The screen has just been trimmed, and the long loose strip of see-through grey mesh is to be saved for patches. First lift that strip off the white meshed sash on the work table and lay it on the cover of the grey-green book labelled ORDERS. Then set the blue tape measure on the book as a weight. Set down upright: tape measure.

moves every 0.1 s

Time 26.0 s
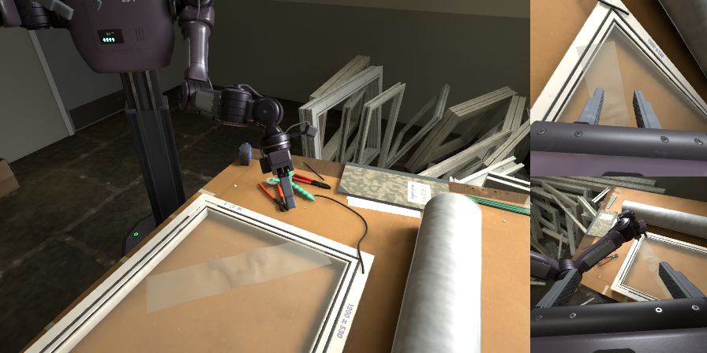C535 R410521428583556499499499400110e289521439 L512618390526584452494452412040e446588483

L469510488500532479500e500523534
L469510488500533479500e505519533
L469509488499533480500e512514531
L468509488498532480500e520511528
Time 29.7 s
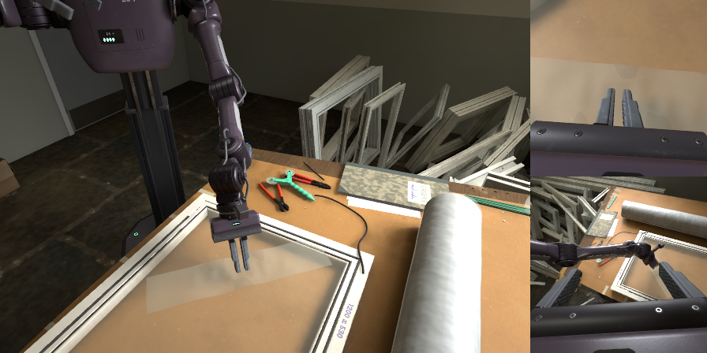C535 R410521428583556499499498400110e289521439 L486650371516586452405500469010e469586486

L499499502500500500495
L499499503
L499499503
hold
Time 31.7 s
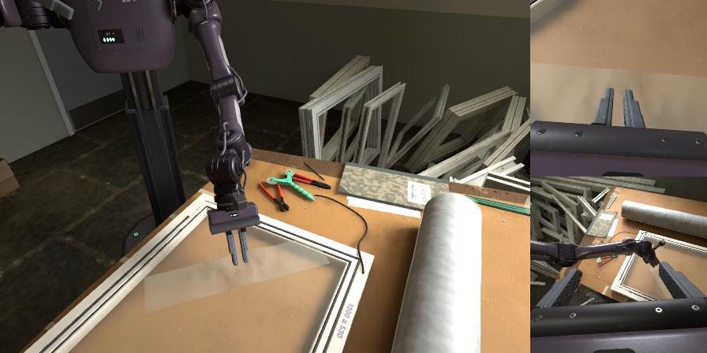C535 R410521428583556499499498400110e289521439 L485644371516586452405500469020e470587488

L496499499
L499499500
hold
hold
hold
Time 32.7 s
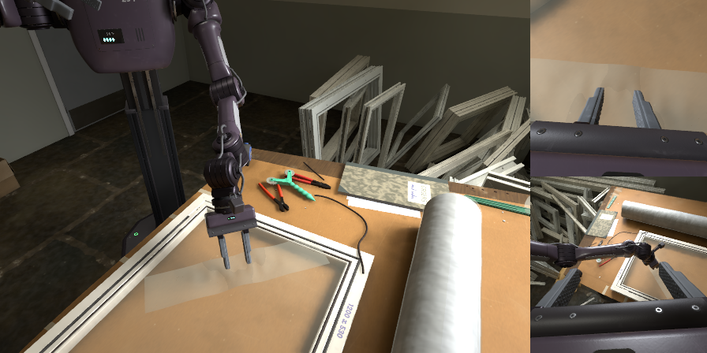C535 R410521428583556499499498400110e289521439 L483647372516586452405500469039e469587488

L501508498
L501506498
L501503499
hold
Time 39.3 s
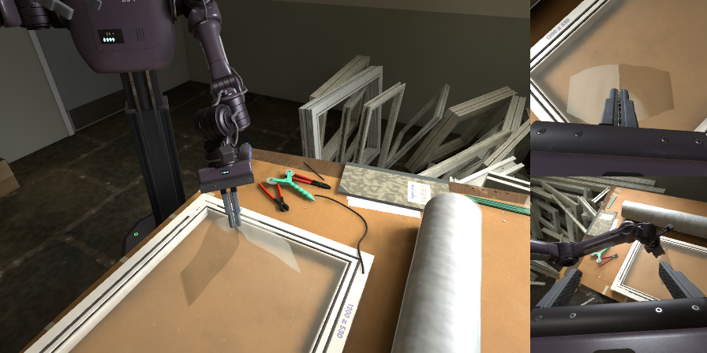C535 R410521428583556499499499400110e289521439 L484613373520586453403510477002e470586486

L512451512502505495500
L522459518502506494500
L531467523501506494500
L539480526501505495500
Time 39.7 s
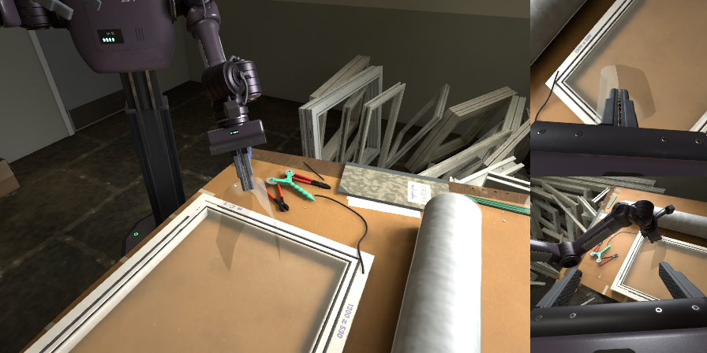C535 R410521428583556499499499400110e289521439 L493595380523585453403519486002e468585484

L543491528502505495500e508499503
L545498529502504495500e513498504
L545501529501504495500e516498506
L544503529501504496500e516499508
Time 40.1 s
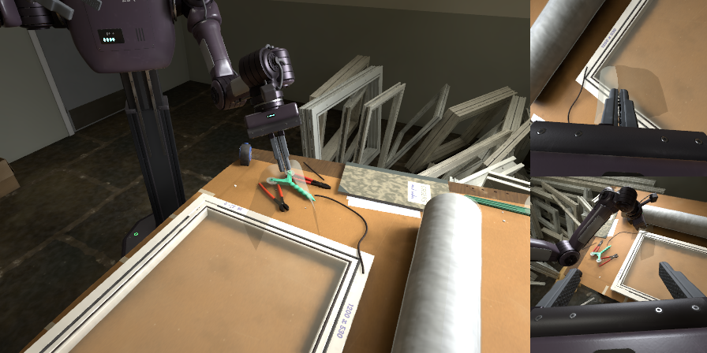C535 R410521428583556499499499400110e289521439 L512593393526584453404526493002e472585487

L544502529502504496500
L544502529502504495500
L544501529501504495500
L544501529501504496500
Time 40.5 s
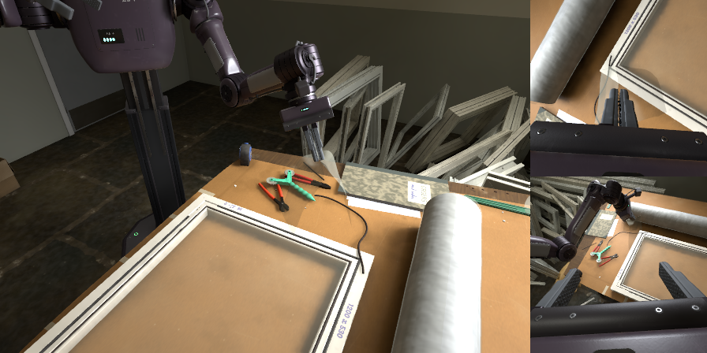C535 R410521428583556499499498400110e289521439 L532594405529583453406533500002e479585491

L544502529501504496500e524496517
L544502529501504495500e525495521
L544502529502504495500
L543500529501504495500e534488530
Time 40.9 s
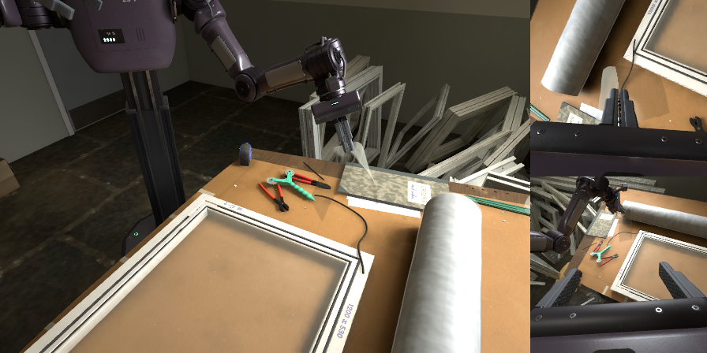C535 R410521428583556499499498400110e289521439 L552596418532582453408539507002e489582500

L543501529501505495500e538483538
L543501530501505495500e537477540
L543501529501504496500e532474538
L543502529501504496500e528471534
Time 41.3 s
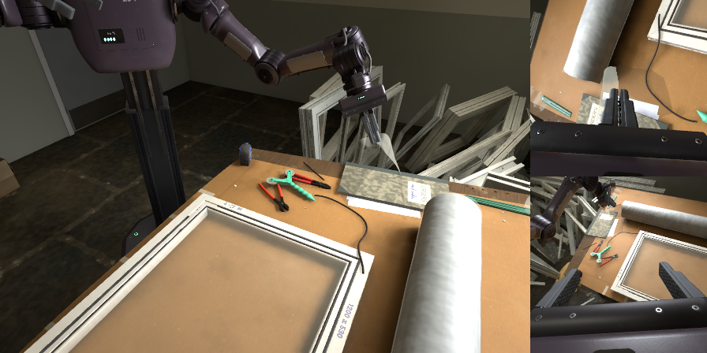C535 R410521428583556499499498400110e289521439 L572597431534581452412545514002e505573517

L543502528501504495500e525469530
L542501527501504495500e523463527
L541500526500504496500e522456523
L535499524500504496500e517460515
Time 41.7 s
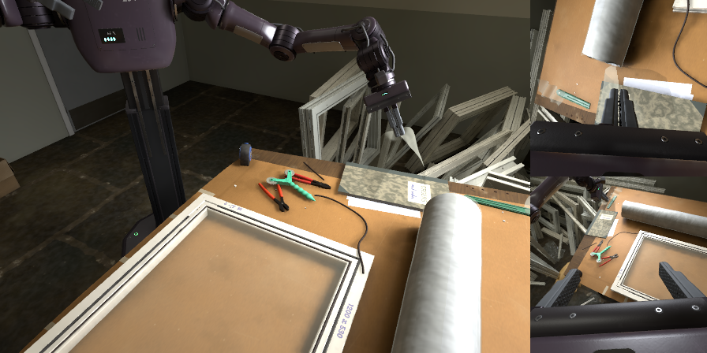C535 R410521428583556499499498400110e289521439 L592598442536579451416551520002e516557530

L529500521500503496500e512467507
L526500518500503497500e508471500
L523500517501502497500e506477495
L520500515501502497500e504481493
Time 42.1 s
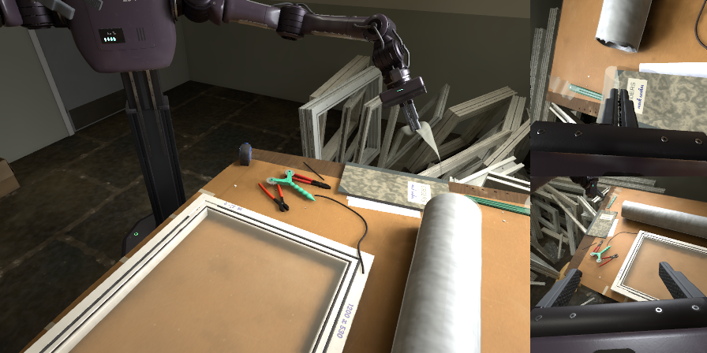C535 R410521428583556499499498400110e289521439 L605599451538578450420554524002e519543532

L518501514501502498500e503482489
L517501514501502498500e502486486
L516500513500502498500e501491484
L512500510e499492484
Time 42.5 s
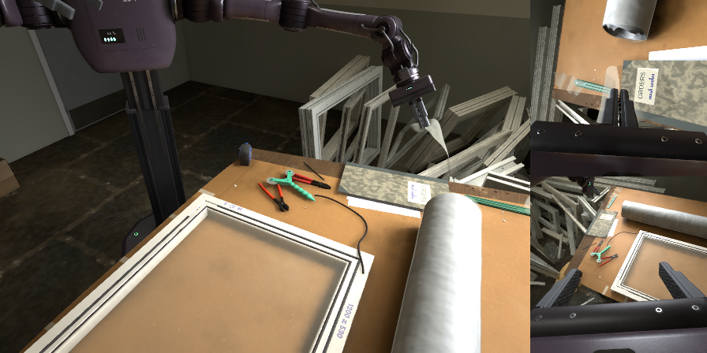C535 R410521428583556499499498400110e289521439 L613599457538577449422556527002e521537528

L506499506501500499500
L499499502501500499500
hold
hold
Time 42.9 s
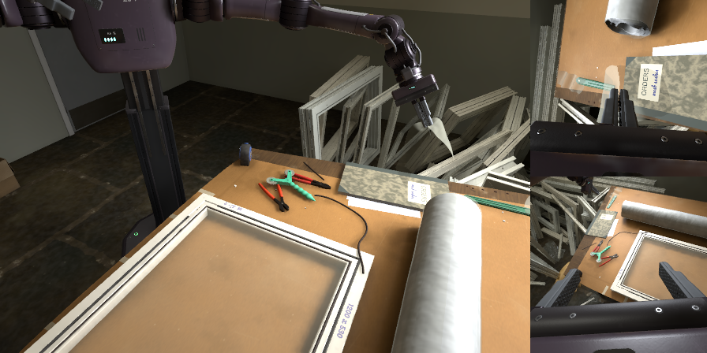C535 R410521428583556499499498400110e289521440 L615599458539577450422557527002e521535526

L498499501
hold
hold
hold
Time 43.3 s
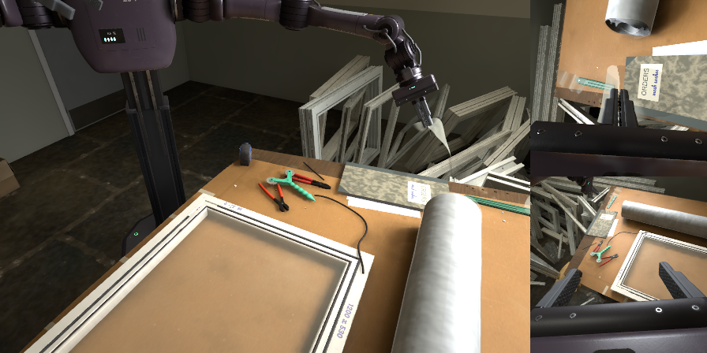C535 R410521428583556499499498400110e289521439 L615599458539577450422557527002e521536526

hold
hold
hold
hold
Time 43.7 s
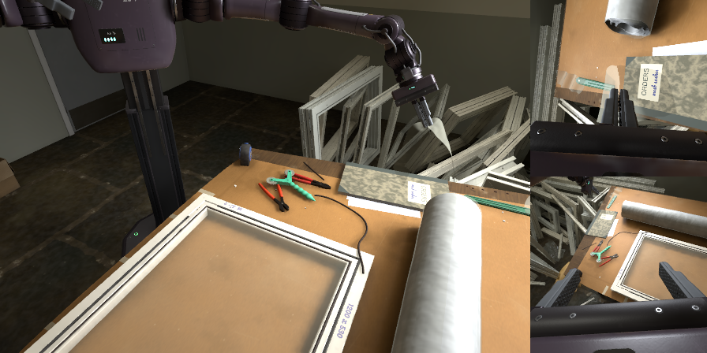C535 R410521428583556499499498400110e289521440 L615599458539577450422557527002e521536526

L494508502
L490519502
L483528505
L477532508
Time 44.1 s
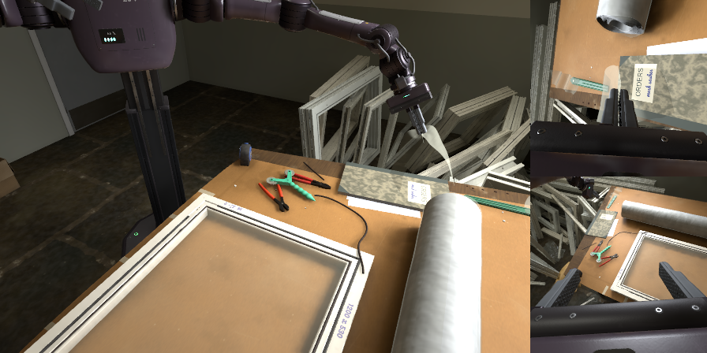C535 R410521428583556499499499400110e289521439 L612607458539577450422557527002e521537531

L471532511
L467529512500501500500
L466528513
L468528512
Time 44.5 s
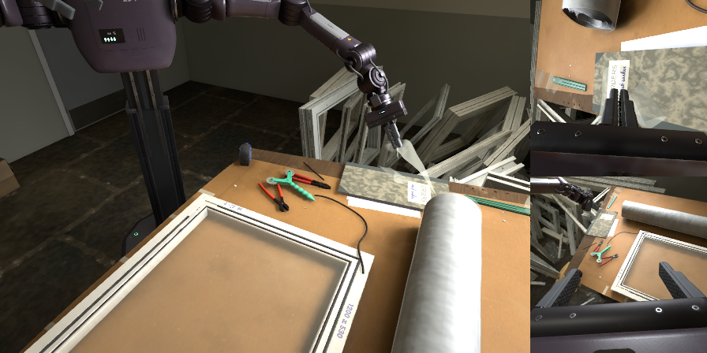C535 R410521428583556499499498400110e289521439 L598622463539577450423557528002e519534543

L469530511
L470531511500500501500
L471532511
L472531511
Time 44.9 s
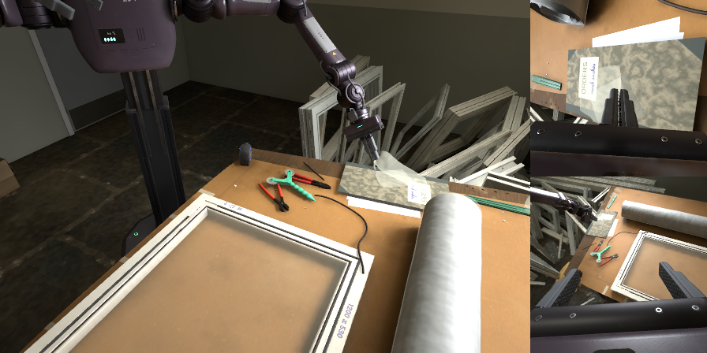C535 R410521428583556499499499400110e289521439 L585636468538578450422556528002e519533546

L475529510
L479526508500500500528
L485520506
L491513504
